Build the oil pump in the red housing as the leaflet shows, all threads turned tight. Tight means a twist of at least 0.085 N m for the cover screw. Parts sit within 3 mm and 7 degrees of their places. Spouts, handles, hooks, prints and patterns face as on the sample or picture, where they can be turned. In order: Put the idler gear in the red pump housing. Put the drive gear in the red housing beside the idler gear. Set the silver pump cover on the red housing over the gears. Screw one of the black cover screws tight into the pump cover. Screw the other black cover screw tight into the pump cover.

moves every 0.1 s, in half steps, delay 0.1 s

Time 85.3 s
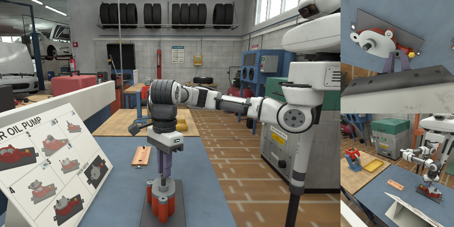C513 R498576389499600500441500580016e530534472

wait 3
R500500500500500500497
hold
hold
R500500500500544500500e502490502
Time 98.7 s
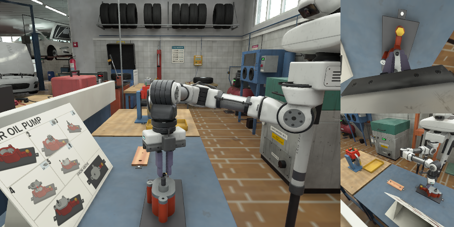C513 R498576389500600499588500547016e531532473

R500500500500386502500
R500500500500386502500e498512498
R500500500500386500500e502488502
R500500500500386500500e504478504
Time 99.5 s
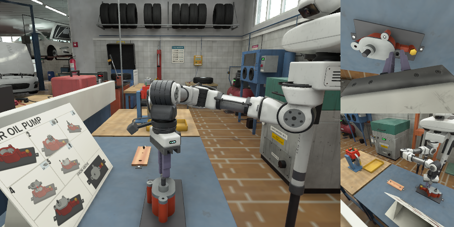C513 R498576389500600500451500587016e531533472

R500500500500496500500
R500500500500500500484
hold
R500500500
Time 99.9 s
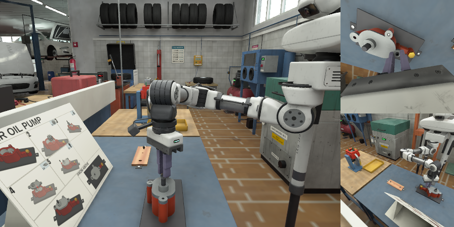C513 R498576389500600500440500580016e530533472

hold
hold
hold
R500502500500544500500e502492502
R500502500500588500500
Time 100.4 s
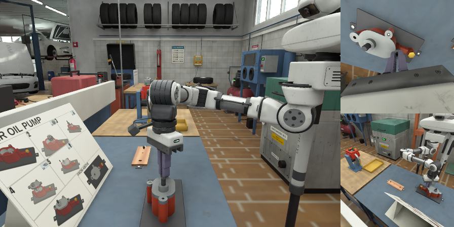C513 R498576389500600500442500582008e531533472

R500502500500610500500e504482504
R500502500500612500500
R500502500500612500500e504484504
R500502500500612500500
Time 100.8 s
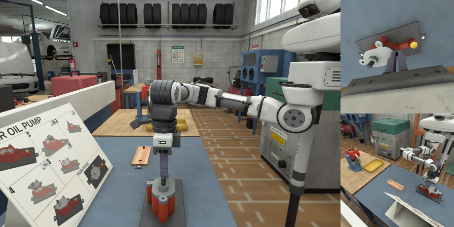C513 R498576389500600500515500599008e531530473

R500502500500612500500e504482502
R500502500500612500500
R500502500500612500500e504478500
R500502500500614498500
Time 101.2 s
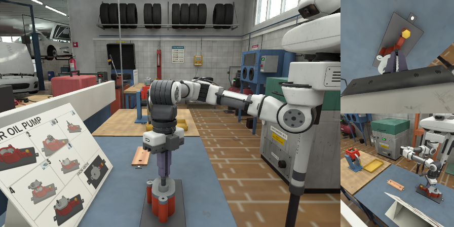C513 R498576389499600500581501559008e532527473

R500502500500614498500e506476502
R500502500500612500500
R500502500500612500500e506474500
R500502500500612500500
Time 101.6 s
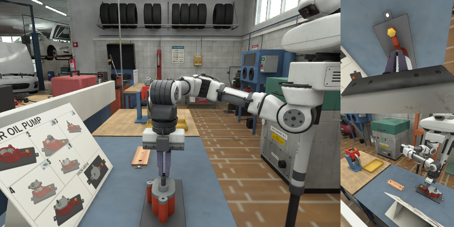C513 R498576389500600500599500484008e533522473

R500502500500612500500e506474498
R500502500500612500500
R500502500500612500500e508472498
R500502500500612500500
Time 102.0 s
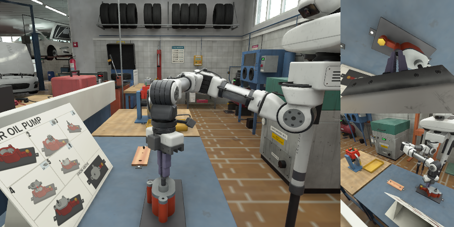C513 R498576389500600500557500418008e534517473

R500502500500612500500e510470499
R500502500500612500500e502494500
R500502500498612500500
R500502500498612500500
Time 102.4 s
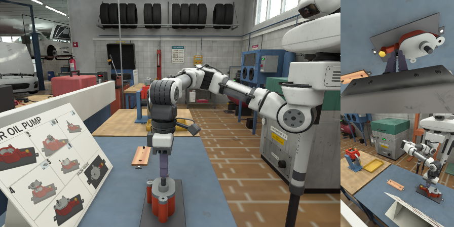C513 R498576389500600500482500402008e535513472

R500502500500614500500e498506502
R500502500500608498500
R500502500498570498500
R500502500500530500500
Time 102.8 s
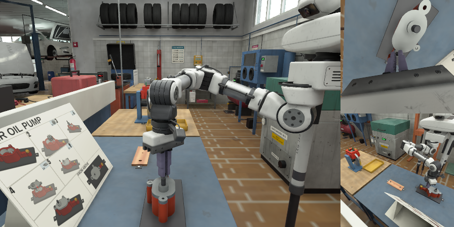C513 R498576389500600500421500439008e535513472

hold
hold
R500502500500502500510
R500502500500502500509
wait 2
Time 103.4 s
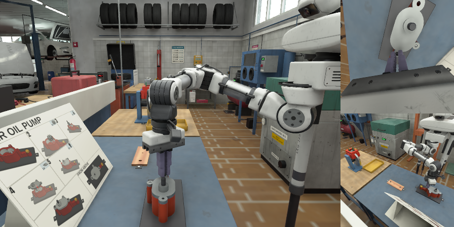C513 R498576389500600500417500444008e535513472

hold
hold
hold
hold
R500498500500462500500
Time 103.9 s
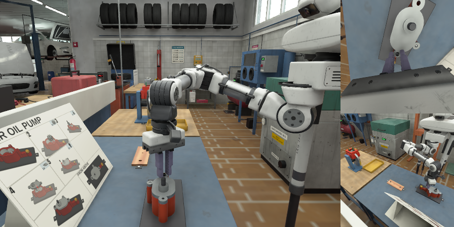C513 R498576389500600500417500444017e535513472

R500496500500426500500
R500496500500406500500e494524504
R500494500498404500500
R500496500500404500500e496520504
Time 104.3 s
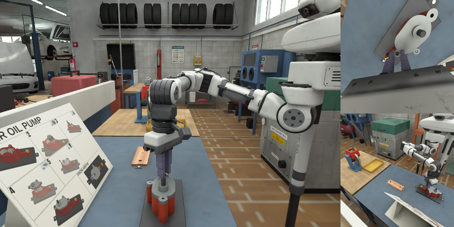C513 R498576389500600500446500416017e534517473

R500496500500404500500
R500496500500404500500e494516496
R500496500500406500500
R500496500500406502500
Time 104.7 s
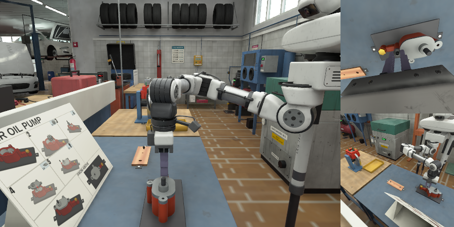C513 R498575389500600499511499401017e533521473

R500494498500410502500e496516500
R500486500500442500500
R498472500500474500505
R497458510500484500500
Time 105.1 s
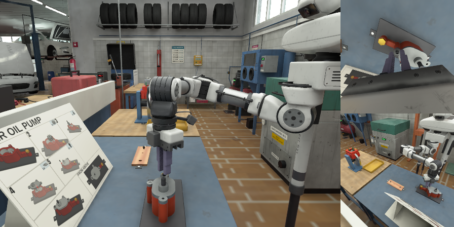C513 R498573389500600499564500423017e532524473

R495450520500478500500
R490462539500474500500e517488521
R485482553500470500500e522498531
R480498567500466500500e524512539
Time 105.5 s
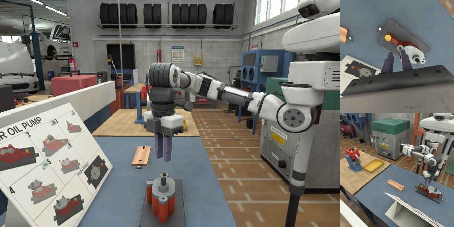C513 R496565393500600499574500433022e534521475

R477506578500462500500e527520542
R475510588500462500500e531520544
R474512594500460500500e541504548
R472512598502460500500e545492545
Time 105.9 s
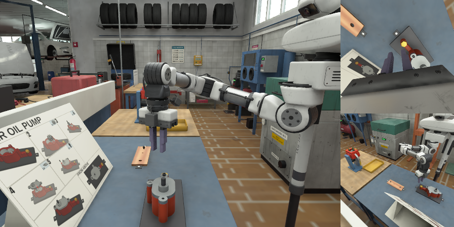C513 R492565408500600499589500454022e540524484

R472512600502460500500e543496541
R472514600500460500500e536514538
R470514600500460500500e532522534
R470514598500460500500e532518530
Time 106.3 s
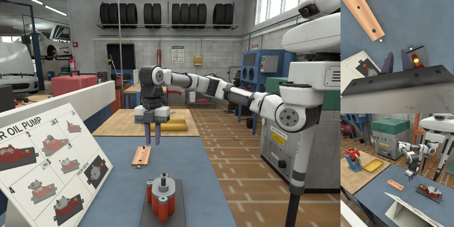C513 R486568428500600499598500481022e549525493

R472512598500458502500
R472514600500458502500
R472514598502460500500
R474514594502460500500e519510515
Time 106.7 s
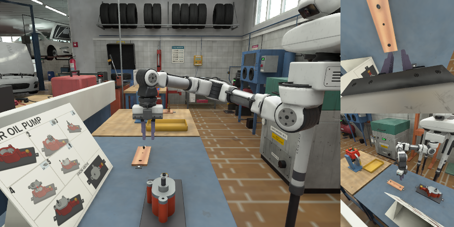C513 R480570449500600499600500510022e555529498

R475514588500460500500e515506511
R479516577500462502500e511510509
R480522563502464500500e508512506
R485534551502474500500
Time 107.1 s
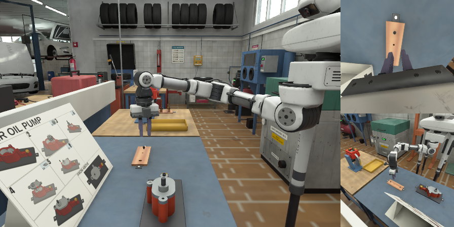C513 R475573467500600499593500536022e557532501

R488544541500484500500
R493542524500492502500
R497532510500496502500
R500518500
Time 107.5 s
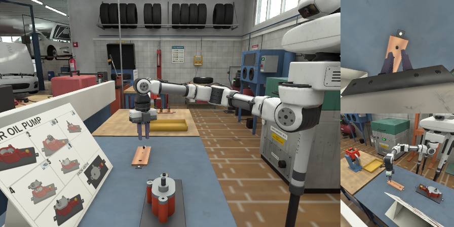C513 R472581476500600499587500549022e558536502

R500510498500498500500
hold
hold
hold
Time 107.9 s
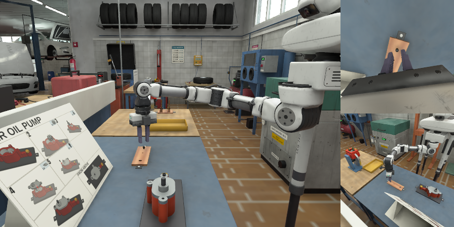C513 R472584475500600500586500550022e558538502

R500500500
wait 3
R500508500500500500496
R500514500
R500522500
R500524500
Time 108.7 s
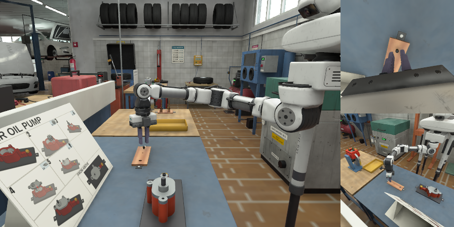C513 R472586476500600500586500550018e558538502

R500522500e498506500
R500518500
R500510500
R500506500
